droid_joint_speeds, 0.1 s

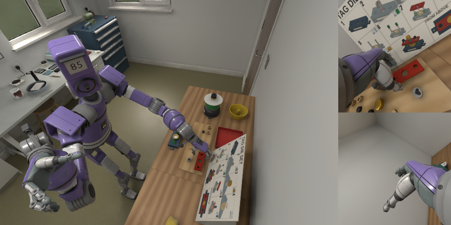R joints 82 42 23 131 22 -99 98, 410 -428 628, 97 20 16, 19 -98 8, 96, tips 15 -12 123, 21 106 124, 4 106 125, -13 107 122. L joints 78 11 -51 64 23 -70 40, 665 54 56, 0 0 -100, -100 0 0, 66, tips 15 -7 125, 24 -87 126, 6 -90 125, -10 -40 66. Torso joints 468. Base. Camera 728 -493 1009, -28 63 -72, 94 34 -7

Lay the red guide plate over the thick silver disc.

[0.00, 0.00, 0.00, 0.00, 0.00, 0.00, 0.00, 0.00, 0.000, 0.000, 0.000, 0.000, 0.000, 0.000, 0.000, 0.000, 0.000, 0.000, 0.000, 0.000, -0.02, -0.06, -0.02, -0.07, -0.04, 0.05, 0.03, 0.40, 0.000, 0.000, 0.000, 0.000, 0.027, 0.001, 0.000, -0.033, 0.000, 0.000, 0.000, 0.000, 0.000, 0.000, 0.000, 0.00]
